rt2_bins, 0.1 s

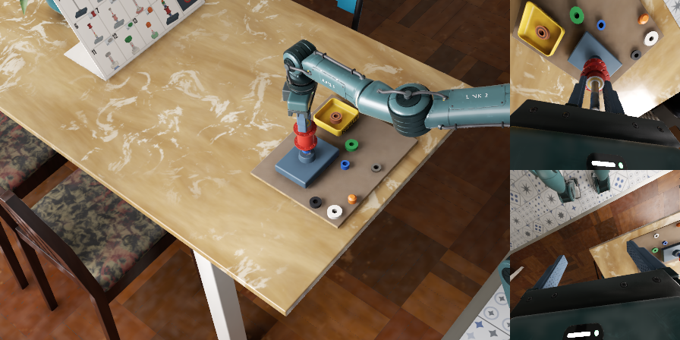R 286 39 364, 0 0 -100, 0 100 0, 110. L 568 478 169, 1 0 -100, -61 79 0, 31. Camera -449 1240 1573, 54 -32 -78, -60 -79 -9

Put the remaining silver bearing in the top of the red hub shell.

0 128 128 128 128 128 128 0 128 127 128 128 128 128 255
